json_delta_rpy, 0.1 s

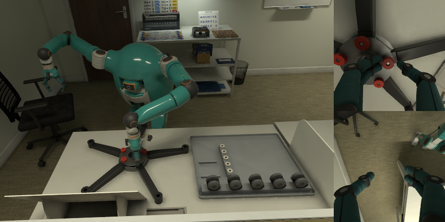R 284 -472 193, 1 0 -100, -35 94 0, 67, tips 0 -43 145, 12 41 147, -12 42 147. L 583 212 63, 1 0 -100, 86 52 1, 32, tips 0 25 145, 12 -24 146, -12 -24 146. Base. Camera 1268 613 872, -78 -27 -56, -31 95 -3

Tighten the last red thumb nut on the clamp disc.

{"left": {"position": {"x": -0.9, "y": -0.1, "z": 0.1}, "rotation": {"roll": -0.1, "pitch": 0.5, "yaw": 11.7}}}
